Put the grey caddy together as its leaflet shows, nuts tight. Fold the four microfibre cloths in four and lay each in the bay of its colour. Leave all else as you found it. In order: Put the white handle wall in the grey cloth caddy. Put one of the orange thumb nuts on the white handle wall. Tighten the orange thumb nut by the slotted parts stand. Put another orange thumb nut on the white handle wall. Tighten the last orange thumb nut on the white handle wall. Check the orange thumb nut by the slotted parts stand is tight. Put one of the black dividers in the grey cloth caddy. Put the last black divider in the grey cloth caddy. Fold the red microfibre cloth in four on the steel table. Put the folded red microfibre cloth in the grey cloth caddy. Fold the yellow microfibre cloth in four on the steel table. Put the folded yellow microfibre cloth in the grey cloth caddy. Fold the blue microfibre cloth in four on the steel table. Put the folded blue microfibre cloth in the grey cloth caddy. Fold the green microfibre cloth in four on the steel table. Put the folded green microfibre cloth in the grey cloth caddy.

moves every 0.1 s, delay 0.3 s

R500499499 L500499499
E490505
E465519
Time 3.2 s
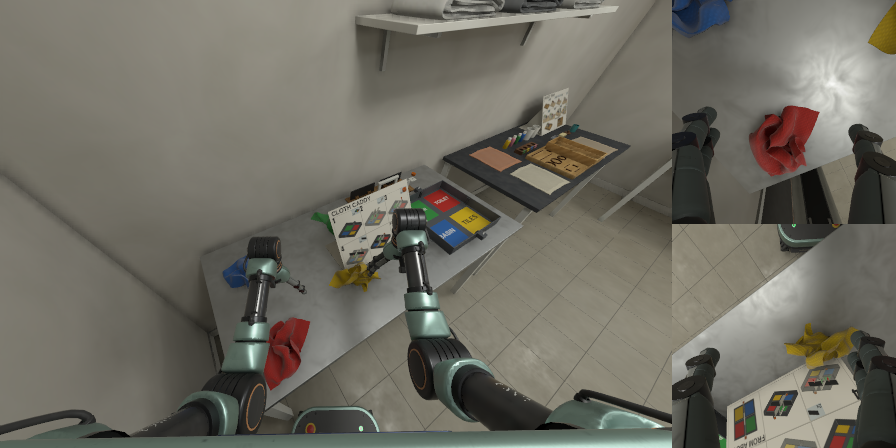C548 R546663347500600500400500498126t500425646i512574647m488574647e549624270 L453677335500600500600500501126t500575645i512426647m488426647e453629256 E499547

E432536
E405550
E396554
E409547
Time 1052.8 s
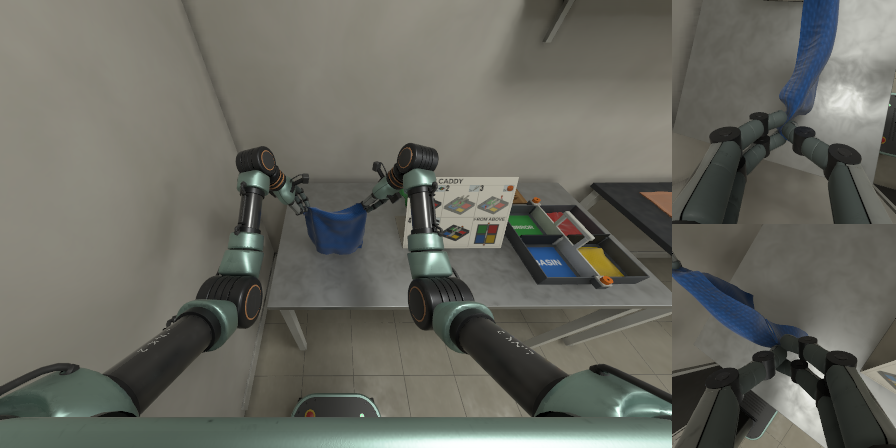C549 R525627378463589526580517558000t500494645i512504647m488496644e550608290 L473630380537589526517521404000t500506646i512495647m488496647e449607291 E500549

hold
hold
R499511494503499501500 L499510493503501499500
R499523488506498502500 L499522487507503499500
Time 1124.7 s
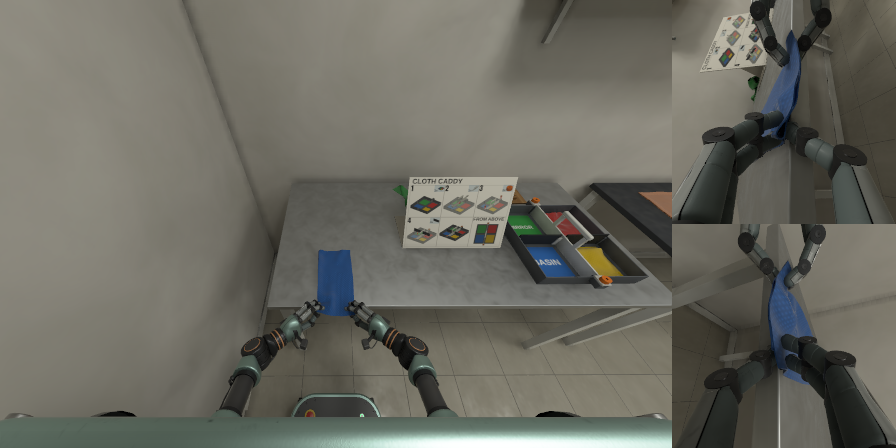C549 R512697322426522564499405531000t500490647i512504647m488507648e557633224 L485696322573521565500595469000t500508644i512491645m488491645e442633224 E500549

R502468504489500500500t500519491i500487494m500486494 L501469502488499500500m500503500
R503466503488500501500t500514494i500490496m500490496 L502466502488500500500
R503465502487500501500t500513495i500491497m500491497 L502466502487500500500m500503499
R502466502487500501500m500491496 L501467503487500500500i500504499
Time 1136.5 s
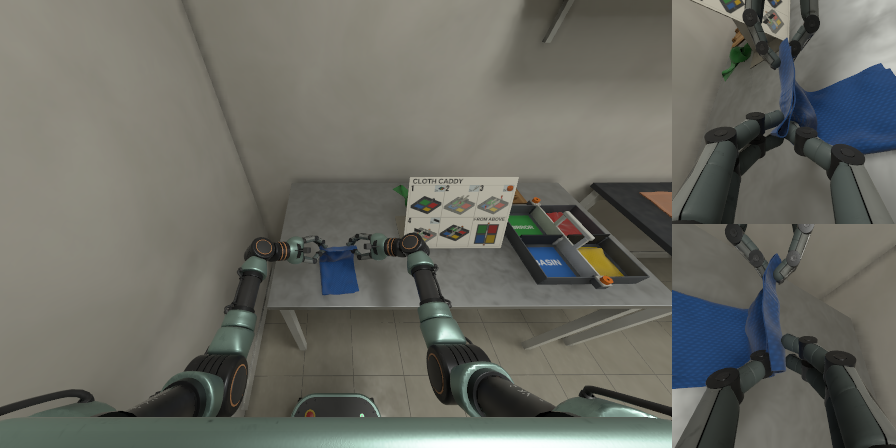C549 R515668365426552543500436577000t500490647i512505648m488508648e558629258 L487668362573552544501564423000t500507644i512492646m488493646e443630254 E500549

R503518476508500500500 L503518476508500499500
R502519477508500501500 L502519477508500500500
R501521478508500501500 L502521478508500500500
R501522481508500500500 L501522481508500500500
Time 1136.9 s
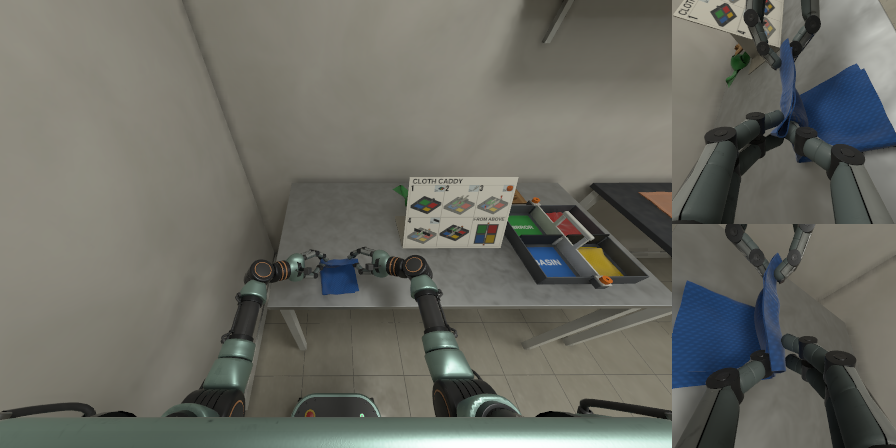C549 R516674355427547549500428569000t500490647i512505648m488508648e559632247 L488674352573547550501572431000t500507644i512492646m488493646e445632243 E500549

R501524483508500500500 L501524483508500500500
R500524484508500500500 L500524485508500500500
R500521487507500500500 L500521487506500500500
R499515490505500500500 L500515490505500500500
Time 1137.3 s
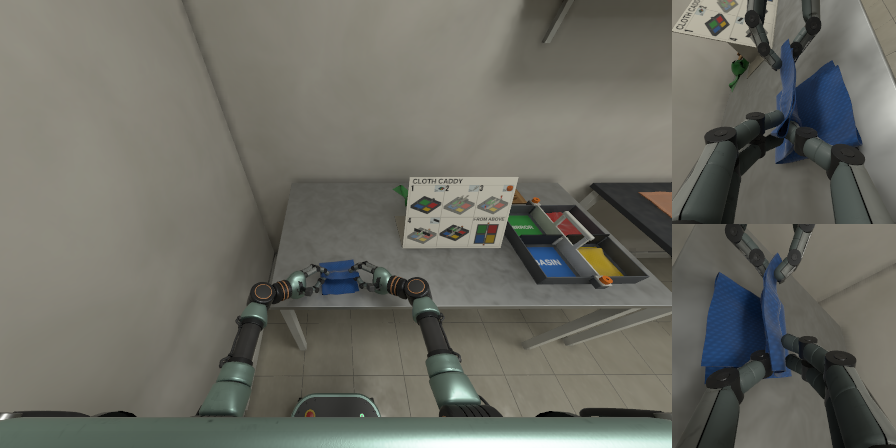C549 R516683347426541554500420560000t500491647i512505648m488508648e559633240 L488683344573541555501580440000t500507644i512492646m488493646e445633236 E500549

R500508494 L500508494
hold
hold
hold
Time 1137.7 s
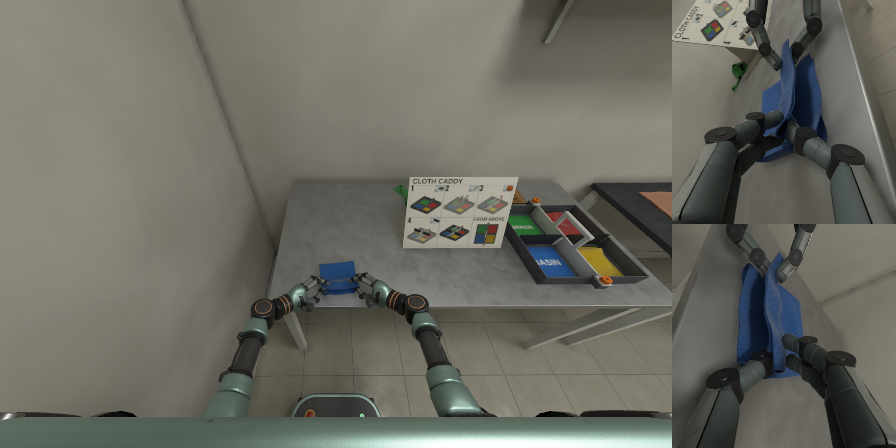C549 R516691342426536557500415553000t500491647i512505648m488508648e559633238 L489691339573536558501585447000t500507644i512492646m488493646e445633234 E500549

R500498499499500499500 L500498499499500500500
R500497499t500510495i500493497m500492497 L500497499498500500500t500497498i500504498m500502499
R499497498498500500500t500502497i500501498m500500498 L500497498498500500500t500502500i500499499m500498500
R499497498498500500500t500501498m500500499 L500497498498500500500t500506501i500496500m500495501
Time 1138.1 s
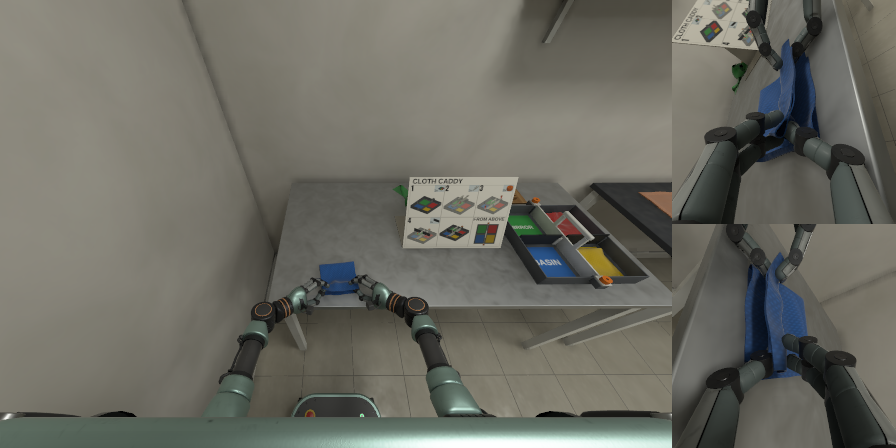C549 R516691342426536557500415553000t500491647i512505648m488508648e559633238 L489691339573536558501585447000t500507644i512492646m488493646e444633234 E500549

R500497499497500500500t500493498i500510499m500509499 L500497498497500500500t500510501i500492500m500491501
R500497499t500491499i500512500m500510500
R500497499499500500500i500510500m500508500
R500499499t500497500i500504500m500503500 Lt500502500m500498500
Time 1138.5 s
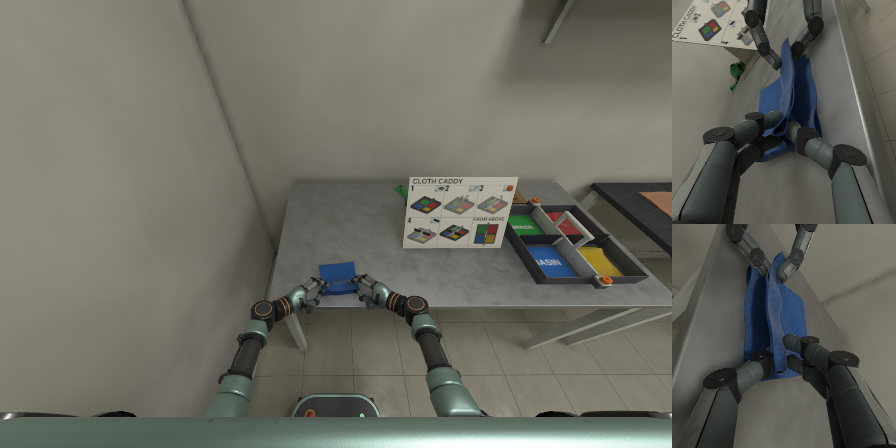C549 R516690342427538556500417556001t500490646i512507647m488509647e559633237 L489690339573538557501583444003t500511645i512490646m488490646e445633233 E500549

hold
Rt500501500i500499500
Rt500499500i500501500m500501500 L500499499499500500500t500502500i500498500m500498500
R505498497498500500500 L495498496497500501500
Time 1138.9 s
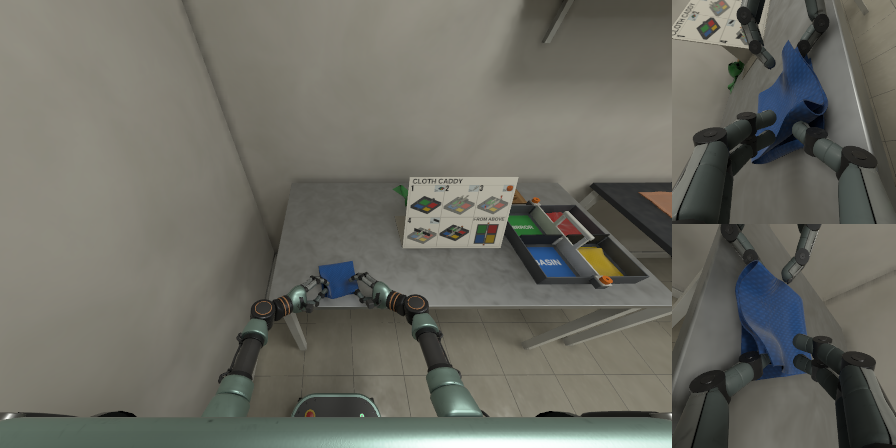C549 R516690342427539556500418557018t500482645i512517646m488517647e559633237 L489690338573539557501582443016t500517645i512484646m488484647e445633233 E500549

R512497493495500500500 L488497493495501501500
R516493491492500499500m500501500 L484494491492500501500
R516489492490501499500 L484489493490500501500
R511485495489501499500 L489485495489499501500
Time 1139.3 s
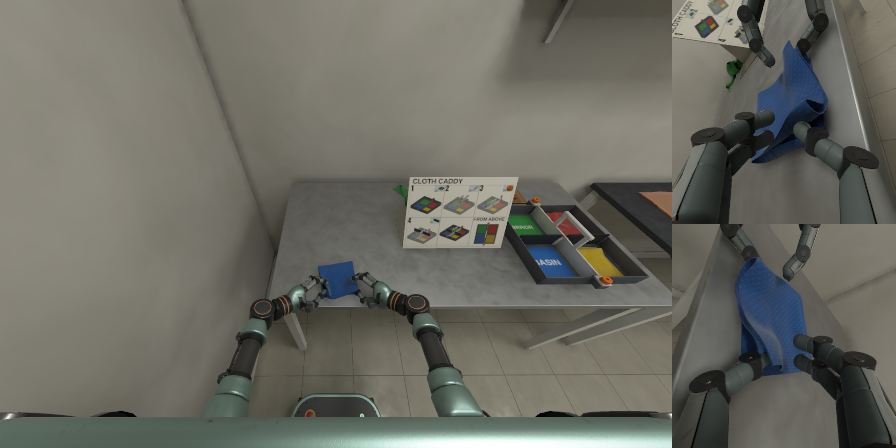C549 R518690341427541554500420560019t500481645i512518647m488517647e561633236 L487690337573541555500580440019t500519645i512482646m488482647e443633232 E500549

R508482498488501499500 L492482497488499501500
R504483499490501499500 L496483499490499501500
R503485500492501499500 L497485500492499501500
R501491499495501499500 L498490500
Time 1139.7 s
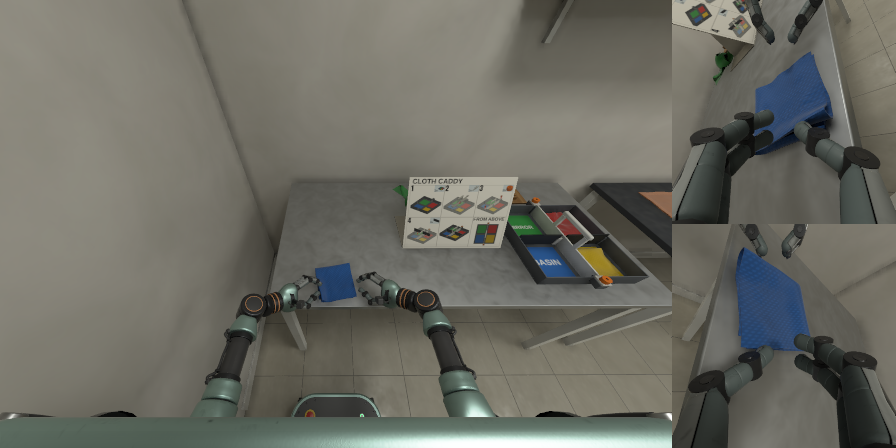C549 R524684339428550548499430571020t500481645i512518647m488518647e565633234 L482685335571550549500570428020t500519645i512482646m488482647e440633230 E500549

L499495499498500500500
hold
R500498499
hold
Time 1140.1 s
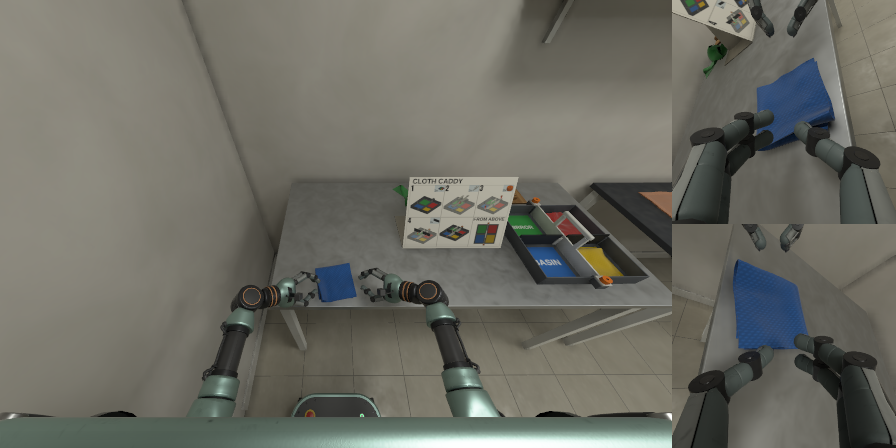C549 R524681338429555545499436577020t500481645i512518647m488518647e565633234 L481681335570555545500564423020t500519645i512482646m488482647e440633230 E500549

Rt500498500i500502500m500502500 Lt500502500i500498500m500498500
R496500503498500500500t500494500i500506500m500506500 L502501504498500499500t500506500i500494500m500494500
R491502509495500500500 L504502511496501498500
R485503515493501499500 L506503519493501497500
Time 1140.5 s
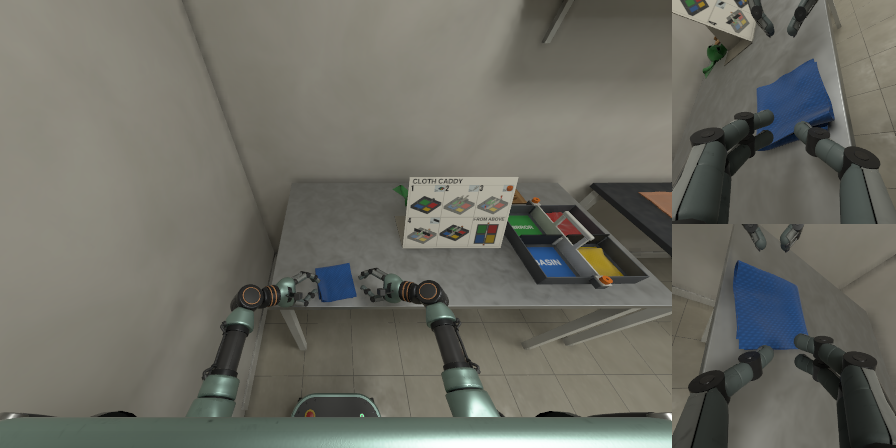C549 R524681338429555545499436577020t500481645i512518647m488518647e565633234 L481681335571555545500564423020t500519645i512482646m488482647e439633231 E500549

R482504518490501499500 L507504524491502496500
R479504520489501498500 L508505526490502496500
R479504520489501498500 L507505525489502496500
R479504519489501498500 L508505525489502496500
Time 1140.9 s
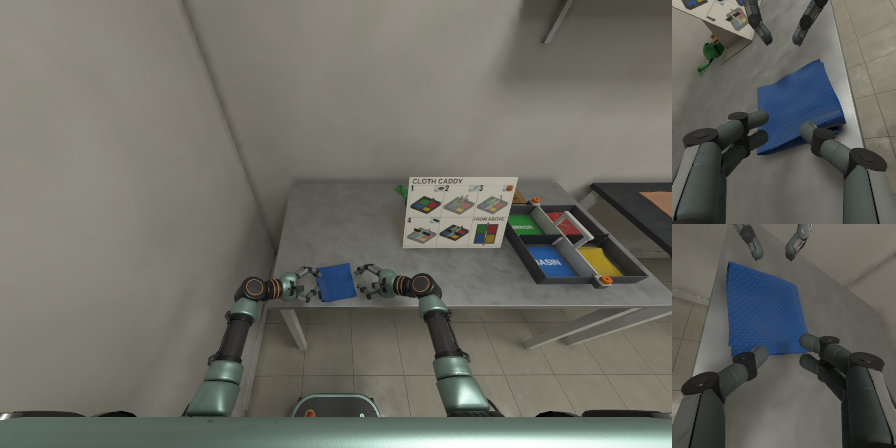C549 R519682344430559540500443582031t500475645i512524647m488524647e560633242 L483682342573556539501557418031t500525645i512476646m488476647e440633241 E500549

R481504519490501499500 L508504525490502496500
R483508516491500499500 L507508522491502497500
R488514511493500499500 L505514516493502498500
R494517505 L503518508
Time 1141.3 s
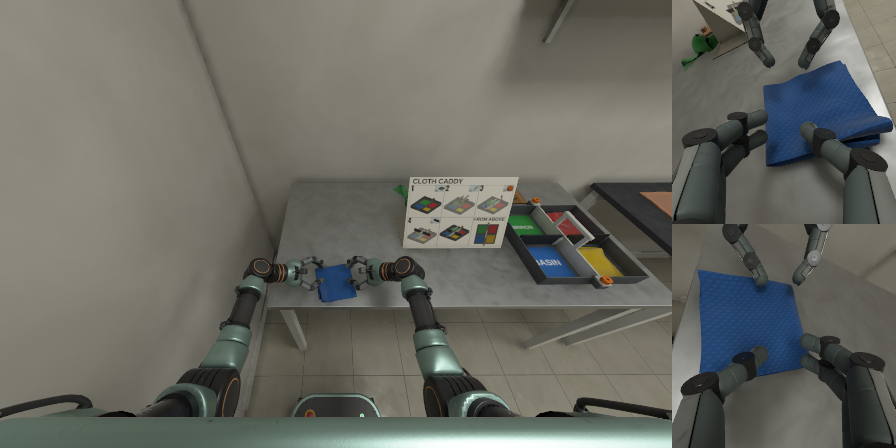C549 R511685352432566531500457590032t500475645i512524647m488524647e553630255 L486685352578556528501544410032t500525645i512476646m488476647e441628260 E500549

R498517501 L501517502499500500500
R500511499 L500512498
hold
hold
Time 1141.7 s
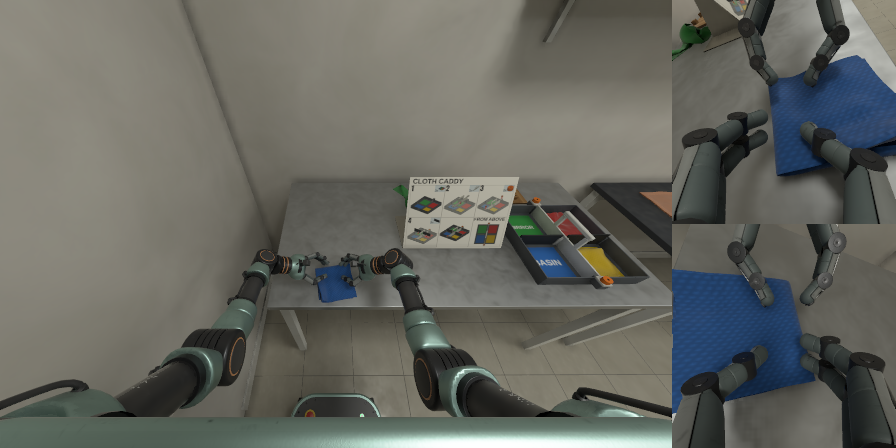C549 R507691355432569527499463593032t500475645i512524647m488524647e552627263 L488692356580556523501537407032t500525645i512476646m488476647e441623271 E500549

R501501499
Rt500498501 Lt500502501
R502501498 L501500499
R504502496500501499500 L504500498
R508503493t500497501 L507501497
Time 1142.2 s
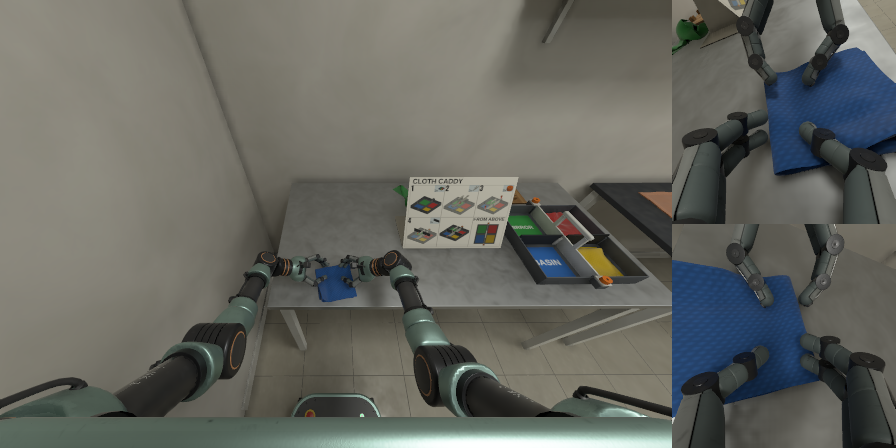C549 R507692355432568527499462593030t500476645i512524647m488524647e552626264 L488693357580556523501537407031t500524645i512476646m488476647e441622273 E500549

R512503491 L511501496t500503501
R514503489t500495501 L514500496
R514502489 L515500496
R514502488t500493502 L515500496t500504501
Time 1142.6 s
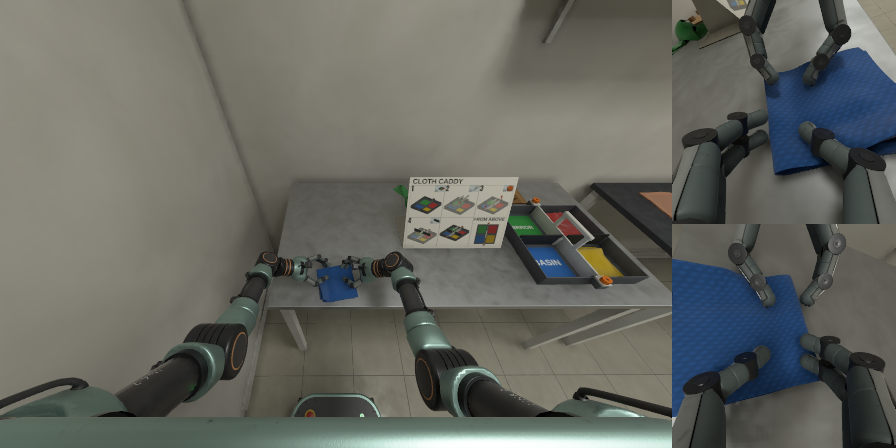C549 R510693354433569528500462593029t500478645i512524647m488524647e553627262 L490693356580556523501537407030t500523645i512476646m488476647e443622273 E500549

R514502488 L515501496
R514502488t500493502 L515501495
R514503488t500493502 L516501494
R513502488t500492501 L516500495
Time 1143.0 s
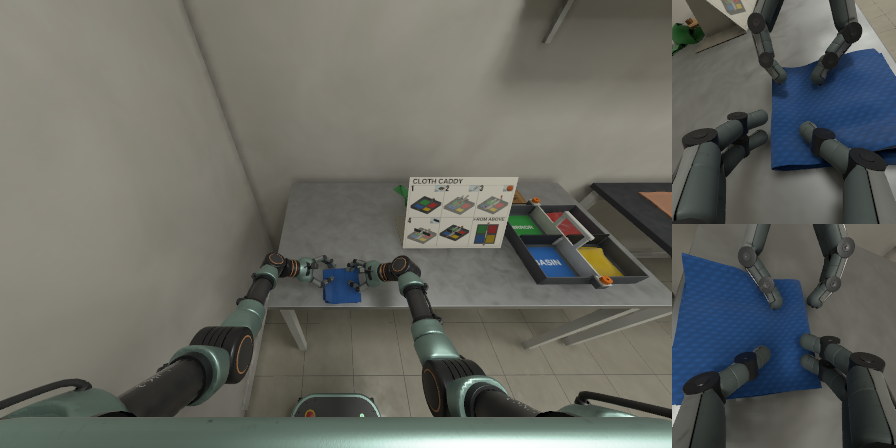C549 R515693350433569528500462593030t500477645i512524647m488524647e556629257 L496693356580556523501538407031t500524645i512476646m488476647e445623272 E500549

R513503488 L516500495t500504501
R513503488t500492501 L516501495
R513503488 L516501495
R512503488t500492502 L515501495
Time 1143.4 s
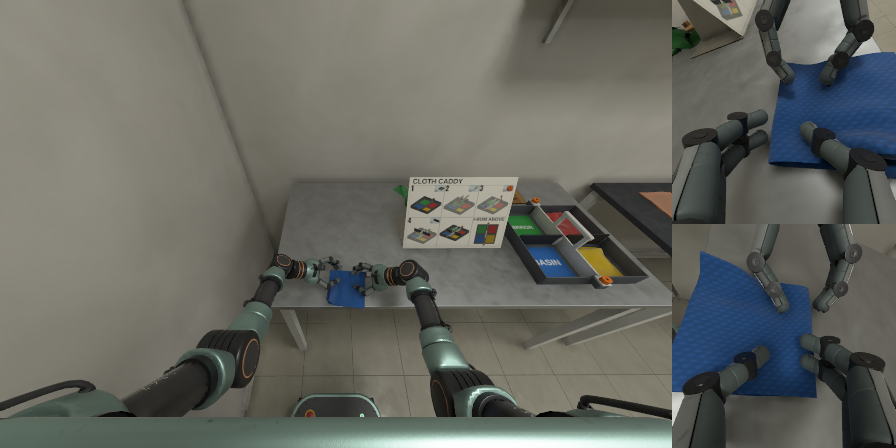C549 R519692347433569528500462593031t500476645i512524647m488524647e558630254 L501693354580556523501537407032t500525645i512476646m488476647e448623271 E500549

R510503490 L512501495
R507503493 L508501497
hold
R502503497
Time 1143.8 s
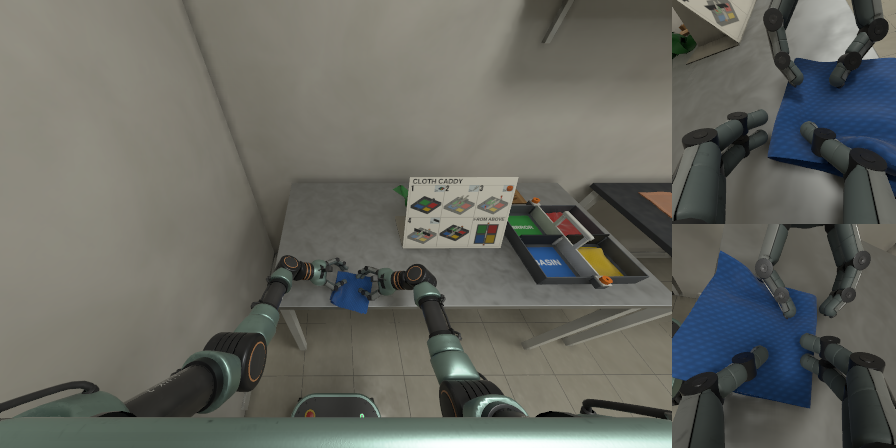C549 R524692343433569528500462593031t500475645i512524647m488524647e562631250 L507693353580556523501537407032t500525646i512476646m488476647e452624269 E500549

hold
Rt500492502
R503499497t500487502i500505500m500505500
R505488496t500485502
R507481491502500499500t500486501
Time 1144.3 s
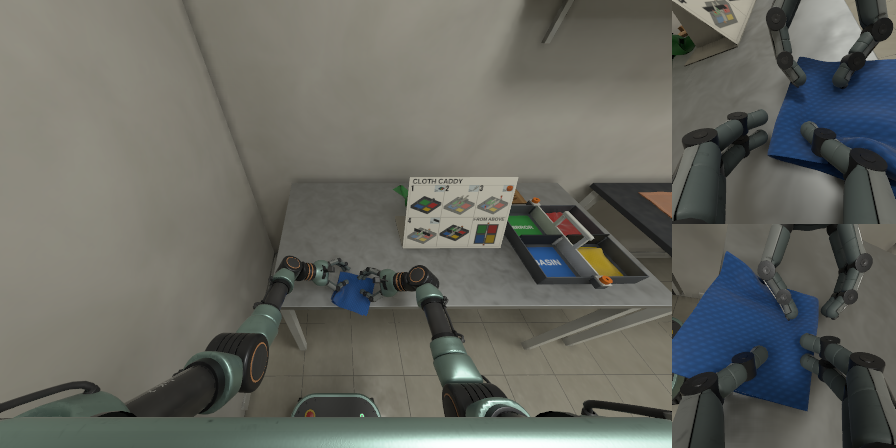C549 R525692343433569528500463593032t500475645i512524647m488524647e563631249 L508693353580556523501537407032t500525646i512476646m488476647e453623269 E500549

R506485483508500499500t500495500
R505494476514500499500t500505499 Lt500502501
R505498473517501498500t500508499
R506499473517501498500t500507499
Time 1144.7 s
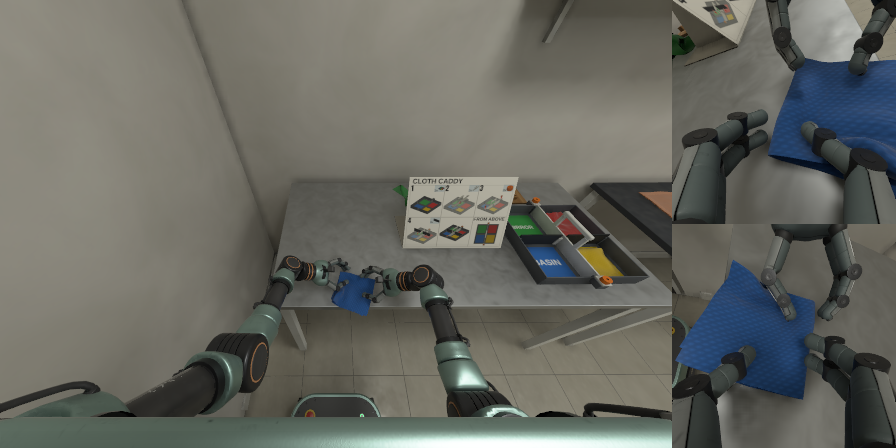C549 R527687339434568531500459591050t500461647i512528647m488529647e565632242 L508693352580556523501537407032t500526646i512476646m488476647e452623269 E500549

R506500473516501498500
R505501473516501499500
R505500474517501499500 Lt500503500
R504502473517501498500
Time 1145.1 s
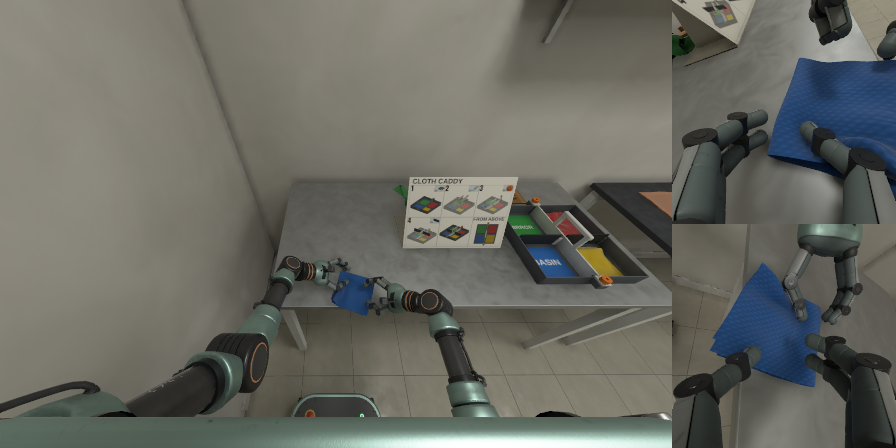C549 R529687329436561547499439579043t500469646i512529647m488529647e567632224 L508693353580556523501537407032t500525646i512476646m488476647e452623269 E500549

R502505475517502498500
R498510476516502498500
R495516478516503498500
R493518479516504498500
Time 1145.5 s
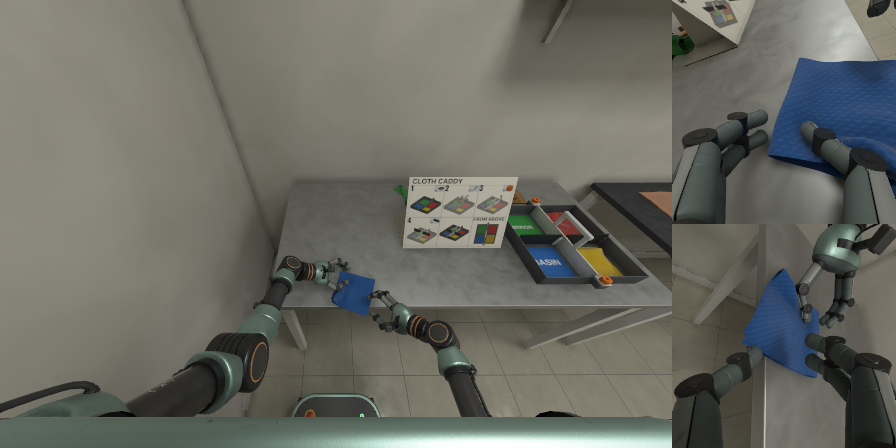C549 R531688319438550561499422563042t500469646i512529647m488529647e567629209 L508693353580556523501537407032t500525645i512476646m488476647e452623269 E500549

R493520479517504498500
R493519480516504498500
R495515484513503498500
R496509490509503498500
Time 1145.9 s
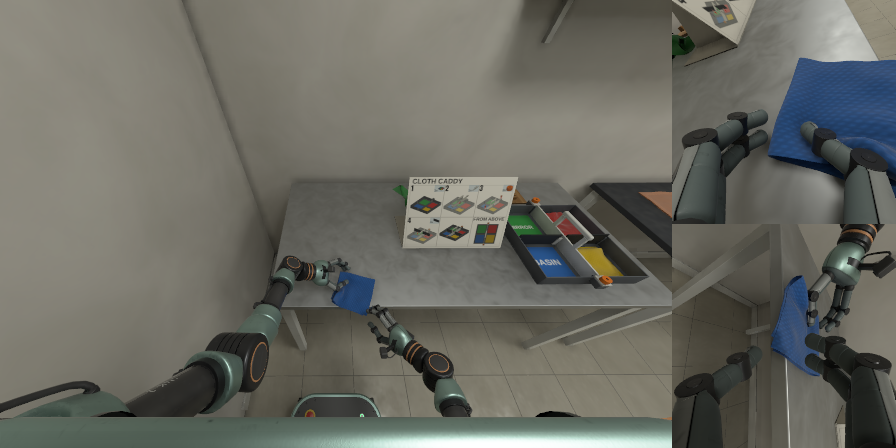C549 R529695310443536573499410544042t500469646i512529647m488529647e562627203 L508693353580556523501537407032t500525645i512476646m488476647e452623269 E500549

R498504495 Lt500502501
hold
hold
L502501495
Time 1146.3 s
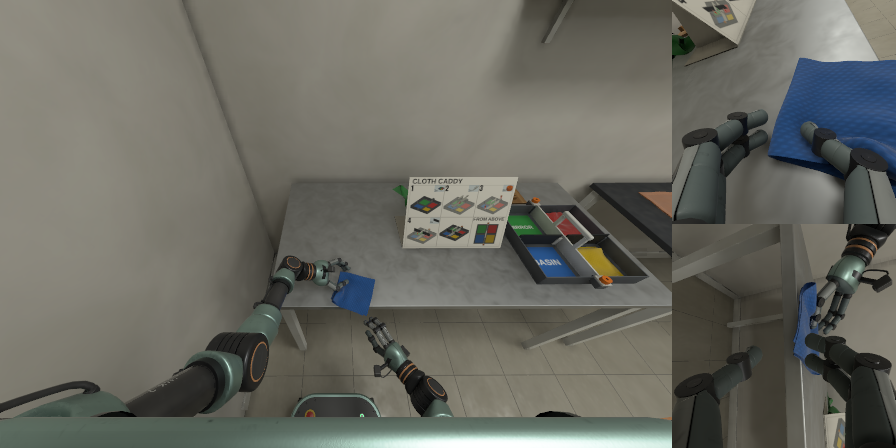C549 R528699306447527580499405531042t500469646i512529647m488529647e559627203 L508693353580556523501537407032t500525645i512476646m488476647e452623269 E500549

L504501492
L506501490
L505501491
hold
L501501497t500504501
